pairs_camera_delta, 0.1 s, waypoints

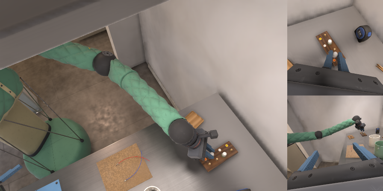R -406 295 774, 73 -59 34, 69 61 -40, 110. L 269 233 900, 66 51 55, -26 84 -47, 16. Camera 996, -11 -51 -85

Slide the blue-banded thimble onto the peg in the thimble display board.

R: position x=+0 y=+1 z=+0 rotation rx=-0.1 ry=+0.0 rz=+0.0 | L: position x=+25 y=+8 z=+4 rotation rx=+0.3 ry=-0.2 rz=+0.2 grip=-4
